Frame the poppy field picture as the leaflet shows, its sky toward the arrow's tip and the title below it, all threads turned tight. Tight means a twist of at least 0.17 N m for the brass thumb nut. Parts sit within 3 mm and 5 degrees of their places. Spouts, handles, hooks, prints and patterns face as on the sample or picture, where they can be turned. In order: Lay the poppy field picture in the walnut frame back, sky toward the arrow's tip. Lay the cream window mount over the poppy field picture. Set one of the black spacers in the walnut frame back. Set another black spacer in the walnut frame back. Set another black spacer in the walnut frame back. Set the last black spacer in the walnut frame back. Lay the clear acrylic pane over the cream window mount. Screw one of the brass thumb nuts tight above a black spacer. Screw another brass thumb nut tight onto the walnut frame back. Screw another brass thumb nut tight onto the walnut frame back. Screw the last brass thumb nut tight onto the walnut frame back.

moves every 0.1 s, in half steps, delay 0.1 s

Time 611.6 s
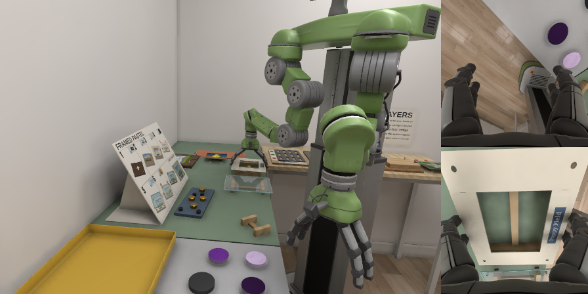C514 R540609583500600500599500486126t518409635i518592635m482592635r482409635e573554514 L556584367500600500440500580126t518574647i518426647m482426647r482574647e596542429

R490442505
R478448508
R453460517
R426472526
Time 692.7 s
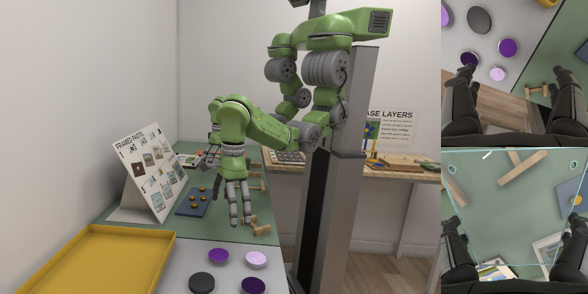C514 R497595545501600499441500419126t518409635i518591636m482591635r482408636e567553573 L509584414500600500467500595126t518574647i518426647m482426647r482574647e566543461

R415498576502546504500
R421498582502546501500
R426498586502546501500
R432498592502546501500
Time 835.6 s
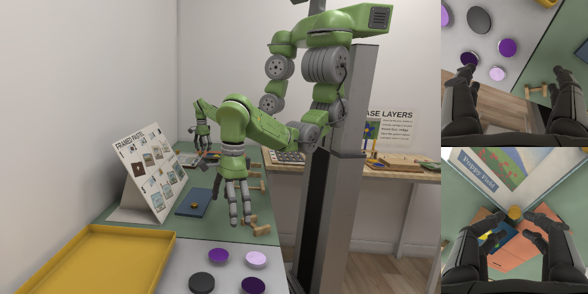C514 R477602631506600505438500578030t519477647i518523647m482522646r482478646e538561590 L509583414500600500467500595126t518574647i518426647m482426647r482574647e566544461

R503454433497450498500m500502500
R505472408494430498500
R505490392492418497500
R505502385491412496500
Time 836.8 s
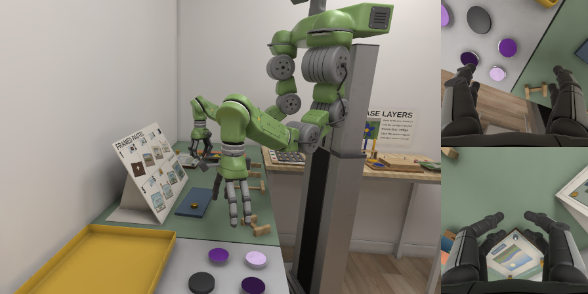C514 R478596569504600501426504432033t518475647i518524647m482524646r482476646e549556572 L509583414500600500467500595126t518574647i518426647m482426647r482574647e566544461

R503504388492412502500
R503502388492412502500
R503502388492414502500
R502502390492414502500
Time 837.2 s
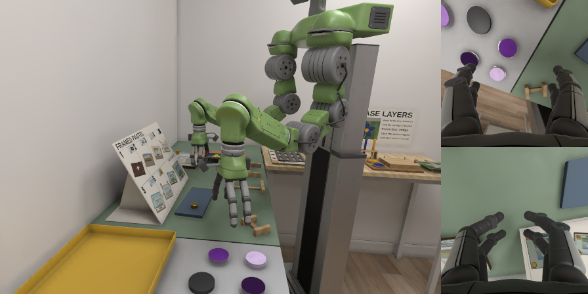C514 R479597545504600500481500402033t518475647i518524647m482524646r482476646e548556568 L509584414500600500467500595126t518574647i518426647m482426647r482574647e566544461

R502502390492414502500
R503502388492414505500
R503502388492414505500
R503502388492414505500
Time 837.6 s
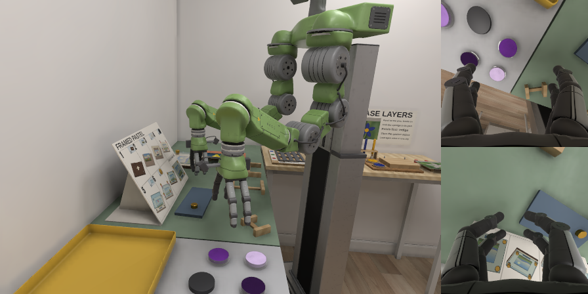C514 R480598521503600498541496409033t518475647i518524647m482524646r482476646e544554560 L509584414500600500467500595126t518574647i518426647m482426647r482574647e566544461

R503502388492414505500
R502502387492414505500
R500502388494414506500
R500502388493414507500
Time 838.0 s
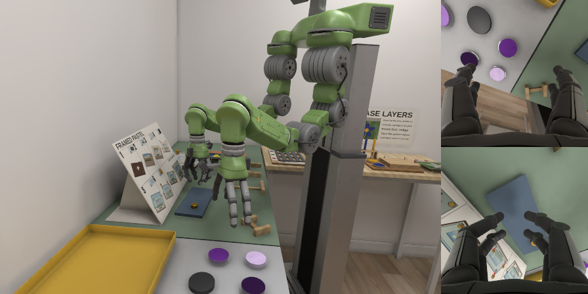C514 R480599498503600496587495451033t518475647i518524647m482524646r482476646e538551550 L509584414500600500467500595126t518574647i518426647m482426647r482574647e566544461

R501502391493414507500
R502500401494422506500
R502498416494434506500
R500498441495454504500
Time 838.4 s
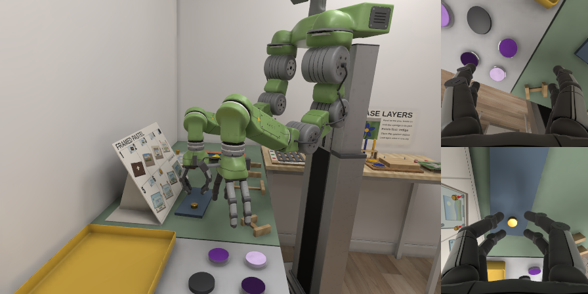C514 R481600478503600495600497501033t518475647i518524647m482524646r482476646e533545537 L509584414500600500467500595126t518574647i518426647m482426647r482574647e566544461

R499498464495470504500
R498498484496484502500
R500500496
hold
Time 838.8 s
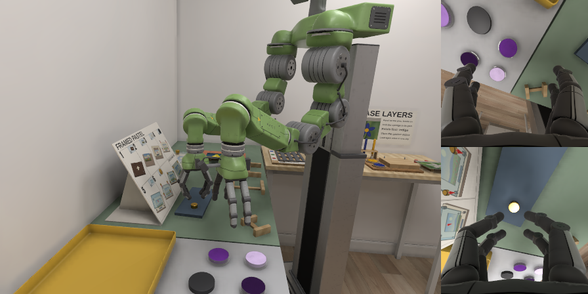C514 R481600468502600493596500527033t518475647i518524647m482524646r482476646e531542531 L509584414500600500467500595126t518574647i518426647m482426647r482574647e566544461

hold
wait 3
R501498503
R500498504
hold
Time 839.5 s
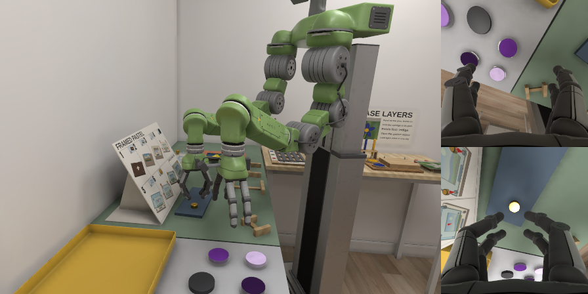C514 R481600468502600493596500527033t518475647i518524647m482524646r482476646e531542531 L509584414500600500467500595126t518574647i518426647m482426647r482574647e566544461

hold
hold
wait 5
R503516502
R504532500
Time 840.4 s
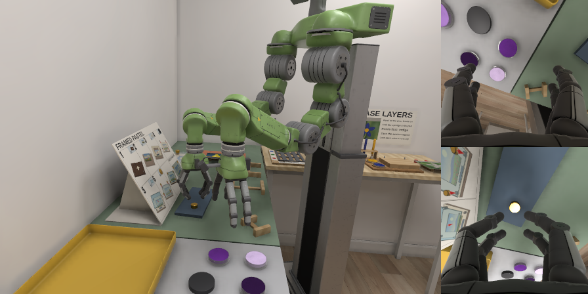C514 R481600468502600493596500527033t518475647i518524647m482524646r482476646e531542531 L509584414500600500467500595126t518574647i518426647m482426647r482574647e566544461

R504540500
R502536501
R503532502
R503522502
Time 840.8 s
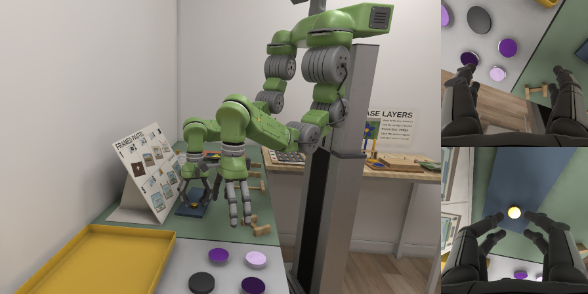C514 R481608468502600493596500527033t518475647i518524647m482524646r482476646e531543531 L509584414500600500467500595126t518574647i518426647m482426647r482574647e566544461

R502512501
R501506503
hold
hold
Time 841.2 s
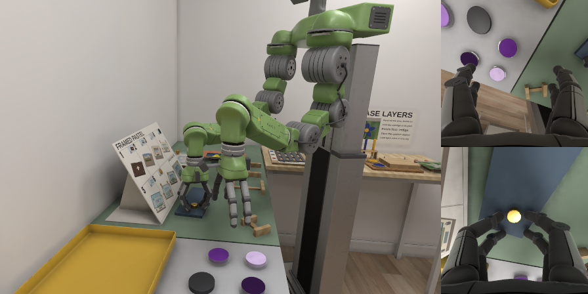C514 R481611468502600493596500527033t518475647i518524647m482524646r482476646e531544531 L509584414500600500467500595126t518574647i518426647m482426647r482574647e566544461

Rt500503500i500497500m500498500r500502500
Rt500505500i500495500m500495500r500505500
Rt500505500i500495500
Rt500505500i500495500m500495500r500505500
Rt500505500i500495500m500495500r500505500
